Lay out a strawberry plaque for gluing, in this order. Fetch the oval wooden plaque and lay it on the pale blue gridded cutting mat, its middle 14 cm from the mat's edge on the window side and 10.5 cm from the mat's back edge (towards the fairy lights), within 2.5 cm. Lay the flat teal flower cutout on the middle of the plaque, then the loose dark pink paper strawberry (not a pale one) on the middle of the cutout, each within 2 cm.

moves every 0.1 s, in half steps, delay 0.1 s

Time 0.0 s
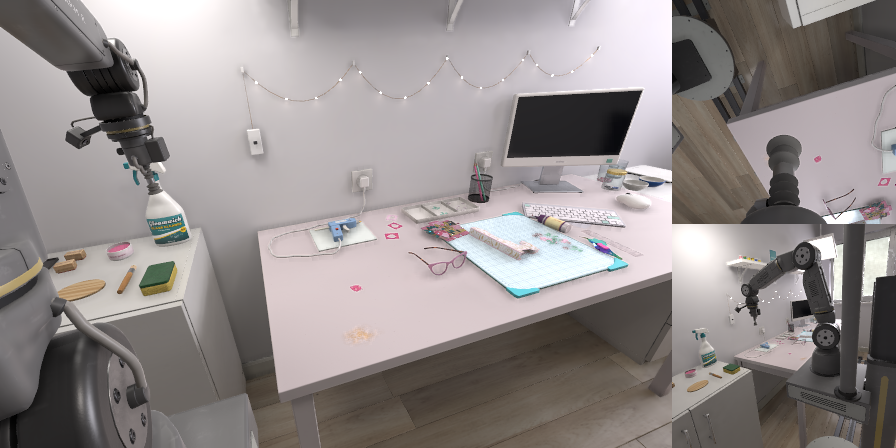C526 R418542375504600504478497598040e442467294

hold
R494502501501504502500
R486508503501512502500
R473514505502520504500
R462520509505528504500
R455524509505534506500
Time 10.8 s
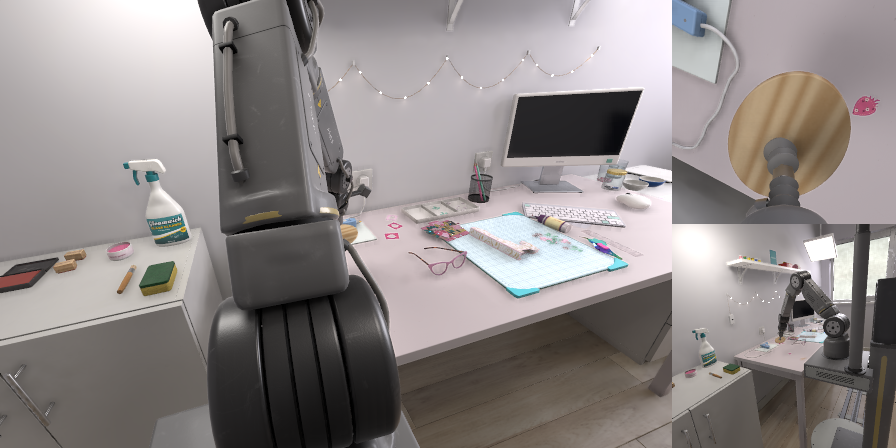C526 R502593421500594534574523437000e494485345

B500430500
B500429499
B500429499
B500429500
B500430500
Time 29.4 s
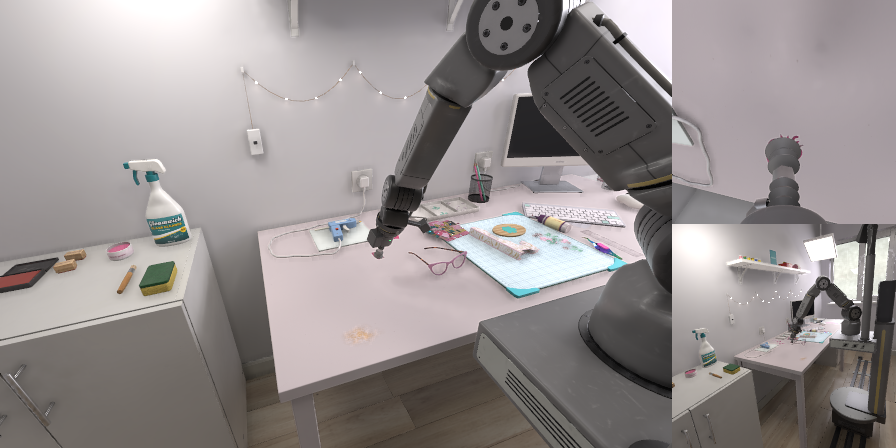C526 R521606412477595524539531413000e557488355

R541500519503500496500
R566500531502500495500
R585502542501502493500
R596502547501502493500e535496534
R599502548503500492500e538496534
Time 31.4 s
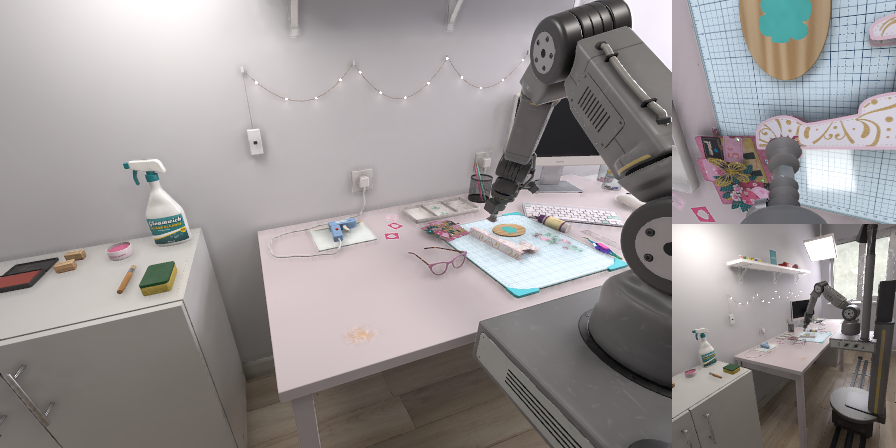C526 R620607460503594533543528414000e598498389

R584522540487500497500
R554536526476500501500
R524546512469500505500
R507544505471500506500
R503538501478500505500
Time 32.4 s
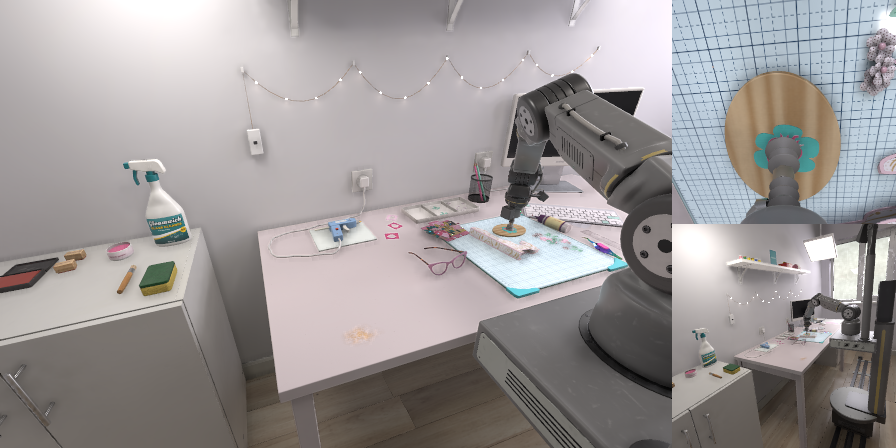C526 R635622467501600505543504410040e603522402

hold
hold
hold
hold
R500488500506500499500
R499472498513500498500
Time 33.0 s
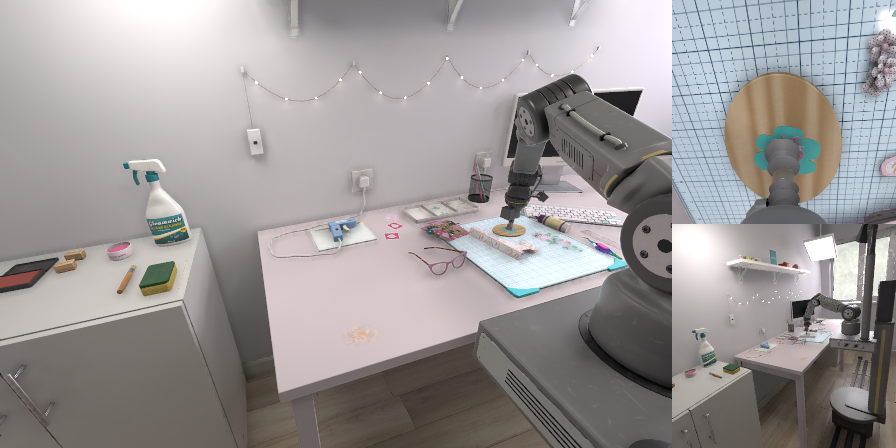C526 R635622468502600507543506410040e603520401

R497450490521500496500
R494432480527500495500
R493422465529500494500
R491426455524500494500
R492444459518500495500
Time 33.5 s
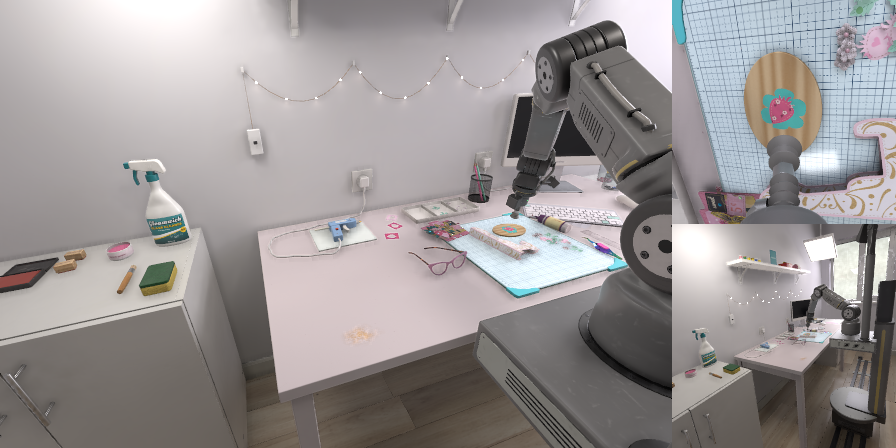C526 R634604460506595530543524413040e602497389

R494464471512500496500
R497484486
R497496495
hold
hold
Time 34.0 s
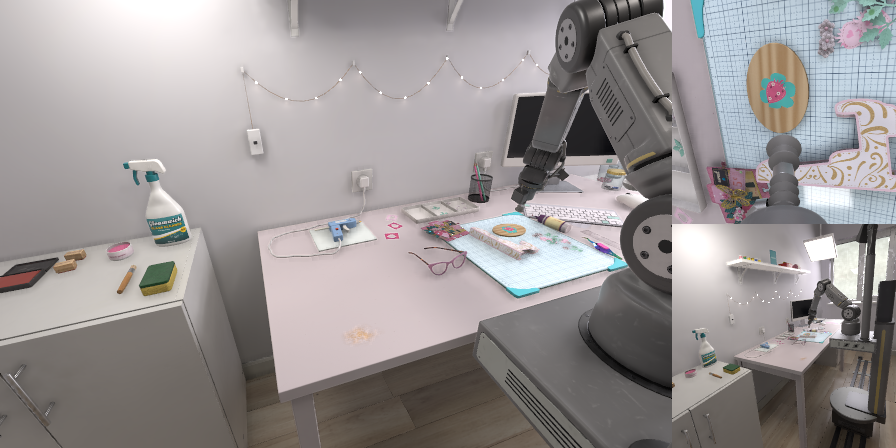C526 R633599456508594534544528415040e602491383

hold
R501500502
hold
hold
hold
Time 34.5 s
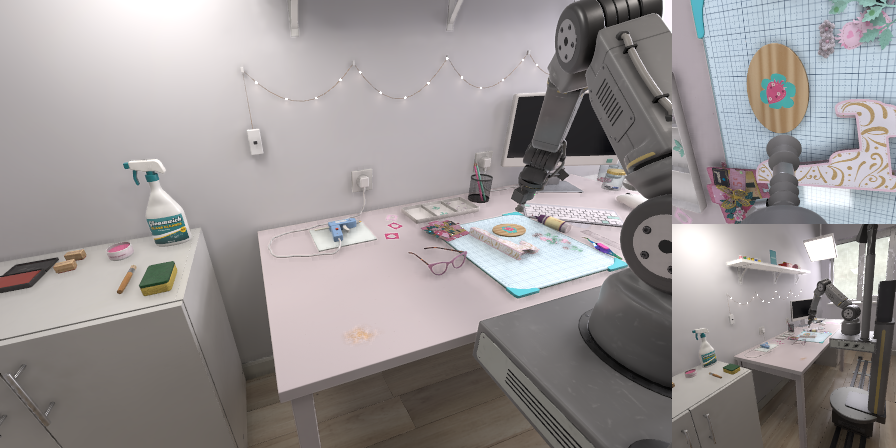C526 R633599456508594534544528415040e602491384

hold
hold
hold
hold
hold
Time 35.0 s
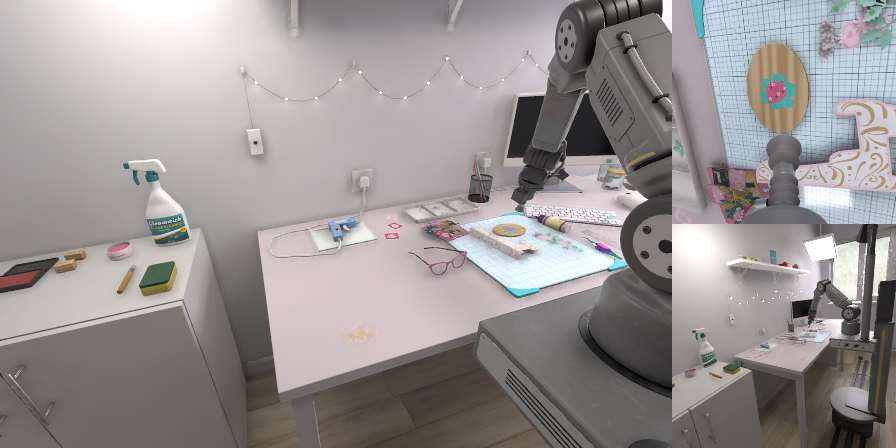C526 R633599456508594534544528415040e602491384

done
